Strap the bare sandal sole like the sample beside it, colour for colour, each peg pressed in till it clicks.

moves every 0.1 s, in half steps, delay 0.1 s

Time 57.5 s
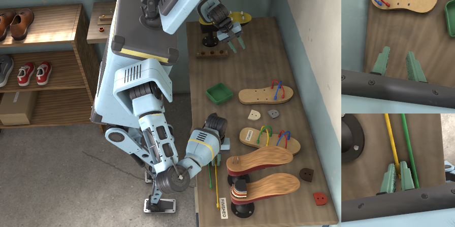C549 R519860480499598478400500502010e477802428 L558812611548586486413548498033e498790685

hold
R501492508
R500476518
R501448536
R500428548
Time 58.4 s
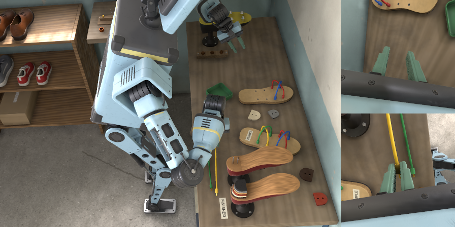C549 R519841494500598479400500501010e490803435 L558812611548586486413548498033e498789685

R510410575511474505500e600432538
R514414581515458506500e590430539
R518422580519446506500e575422537
R522434576521440503500e558418527
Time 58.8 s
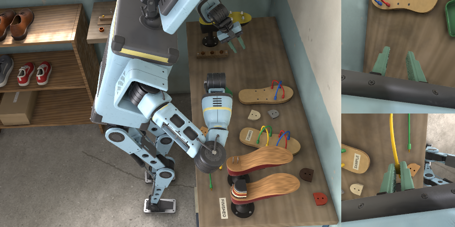C549 R522822510501599487403498477010e510789442 L558813611548587486412548498033e498790685

R521446568520440499500e541424519
R522454564520440497500e529448518
R524458559522440495500
R526462557521440493500
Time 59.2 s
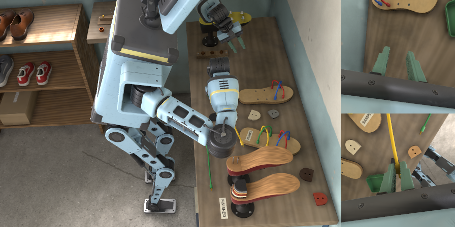C549 R526811525503600503423504436010e521773448 L558812611548586486413548498033e498789685

R525466555519438491500
R529468551519440488500
R535470550518440484500
R538476547518440482500
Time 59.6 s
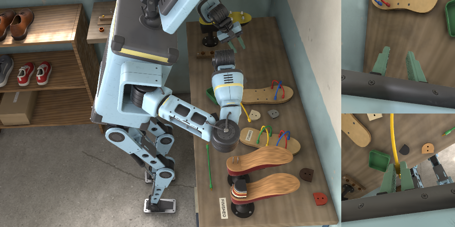C549 R533802538505598521465522409010e525772453 L558812611548586486413548498033e497789685

R542480545518442480500
R548484540517444478500
R553486539517444476500
R559492537517442474500
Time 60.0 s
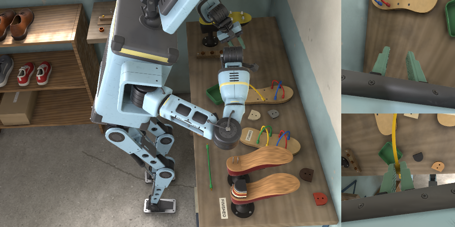C549 R542799546508593535505535406010e526773455 L558812611548586486413548498033e497789685

R565498532514444470500
R570502527514446468500
R574504525516448466500
R580508524515448464500
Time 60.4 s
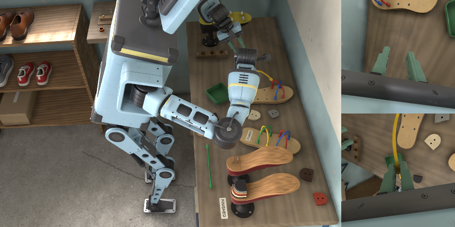C549 R556799553509587549550539422010e526776458 L558812611548586486413548498033e497789685

R580510524515448462500
R580510524515450460500
R579508522515454458500 L504500501498498502507
R579508522512456456500 L527496503496496515500
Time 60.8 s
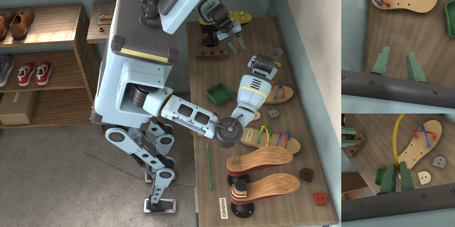C549 R574800559511577563584527452010e527781462 L558812611548587486412548498035e497789685

R579508522512456454500 L553492505493492527500
R579510522512458454500 L573488507493488537500
R577510522512460454500 L579488506491486543500
R569508519511466456500 L577484506493486541500
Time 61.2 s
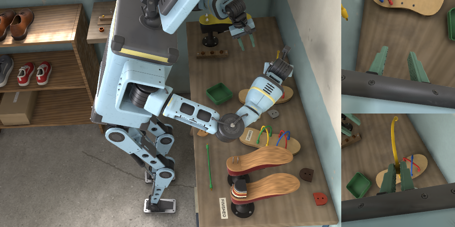C549 R593803564513565575599495487010e530785473 L572810612525595483403523488040e510787676

R561506516509470459500 L573484507495488539500
R550504516508476465500 L568486507495488537500
R538502511507484473500 L557490507496490531500e551450443
R523502507504490483500 L545492506499492524500e540450452
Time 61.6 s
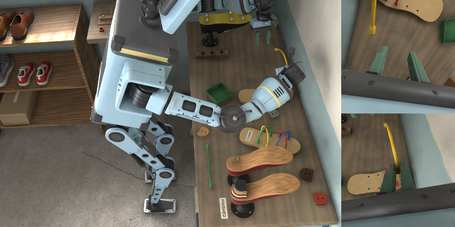C549 R604804567514557581596473503010e532786481 L585807613501598480402497481040e520781665

L531492506500494516500e526464464
L516496502501496508500e514480480
L506498503e503490496
hold
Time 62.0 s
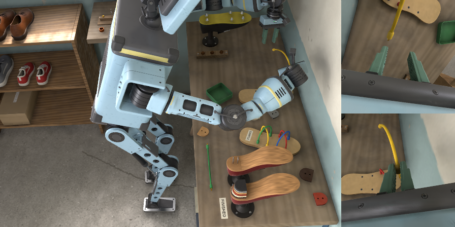C549 R605804568514555582595468505010e533786484 L590805614491598480403487478040e527773656

hold
hold
hold
B497497500
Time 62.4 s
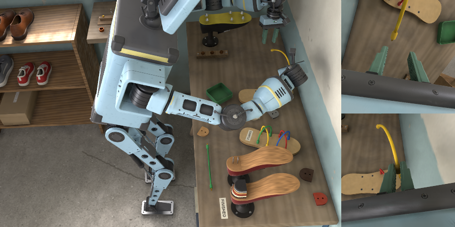C549 R605804568514555582595468505010e533786484 L590805614491598480403487477040e527773657

B488491500
B476483499
B468477499
R493494493502500498500 B467476499
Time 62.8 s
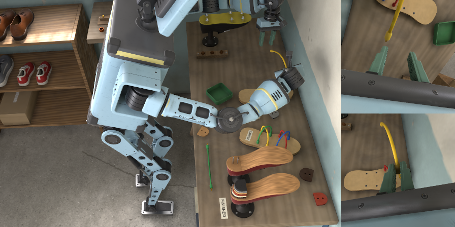C549 R599804563514556582595468506010e528786480 L584806609491598480403487478040e522773653

R500498498 B472480499
B483488500
hold
hold
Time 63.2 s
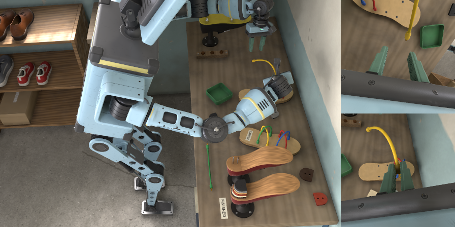C549 R588803554515555582594467505010e516786471 L573805600492598481403487478040e510773644

hold
hold
hold
hold
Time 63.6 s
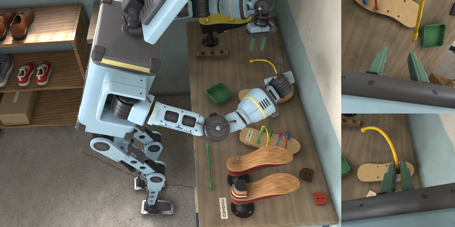C549 R589804555514555582594467505010e516786471 L574805601491598480403487478040e510773644

hold
hold
hold
hold
